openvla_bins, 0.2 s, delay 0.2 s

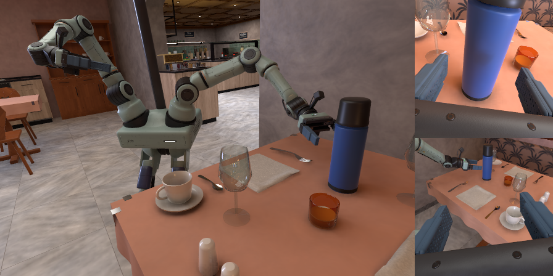R -368 -242 774, 96 24 -17, -21 15 -97, 94. L 382 -1 712, 14 53 -83, -99 11 -10, 94. Camera 1156, -7 -94 -34

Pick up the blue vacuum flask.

152 129 130 136 125 151 255 131 137 110 128 128 128 255
